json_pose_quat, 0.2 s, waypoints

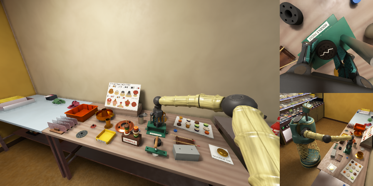R 875 -230 892, 0 -1 -100, 97 24 0, 60. Base. Camera 143 -8 1452, 94 -8 -32, -8 -100 0
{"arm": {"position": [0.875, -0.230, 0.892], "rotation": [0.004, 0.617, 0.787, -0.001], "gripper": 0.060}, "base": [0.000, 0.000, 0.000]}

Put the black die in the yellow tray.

{"arm": {"position": [0.876, -0.231, 0.941], "rotation": [0.003, 0.622, 0.783, 0.000], "gripper": 0.054}, "base": [0.000, 0.000, 0.001]}
